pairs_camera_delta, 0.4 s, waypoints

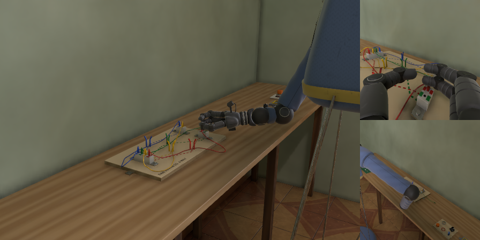R 85 14 1635, -99 11 10, 6 -36 93, 12, tips 0 -18 159, 15 17 160, -15 16 159. Base. Camera 604, 0 -95 -31

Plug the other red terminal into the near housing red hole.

position x=+23 y=-16 z=-3 rotation rx=-1.0 ry=-0.2 rz=-0.3 grip=+19 thumb thumb_x=+0 thumb_y=-8 thumb_z=+0 index index_x=+0 index_y=+7 index_z=+0 middle middle_x=+0 middle_y=+16 middle_z=+2 | base forward=+0 left=+0 turn_left=+0.0
